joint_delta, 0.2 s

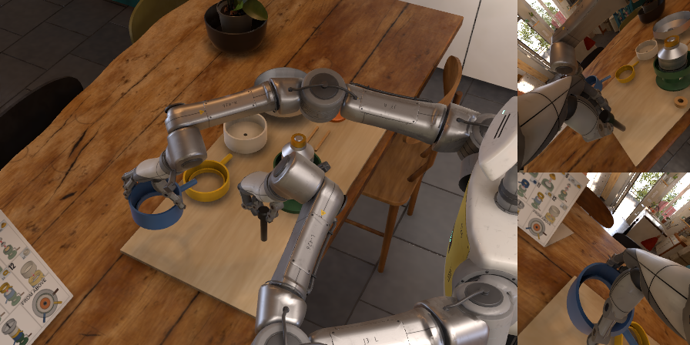R joints 99 25 -96 39 -93 57 -131, 851 -33 183, 1 1 -100, 99 -13 0, 104, tips 7 -26 126, 26 116 132, 7 120 130, -11 116 129. L joints 87 54 -58 131 72 -82 68, 550 33 304, -1 0 -100, -87 50 0, 20, tips 15 -30 134, 26 -66 136, 7 -66 135, -11 -47 60. Torso joints 643. Base. Camera 314 924 1396, 18 -67 -72, -97 -25 -1

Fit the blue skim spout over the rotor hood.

R549499495487506578554500t493517505i498482504m500495501r500496501 L500500500500500500501485t497479493i499511497m499510496r500501500 B500500500
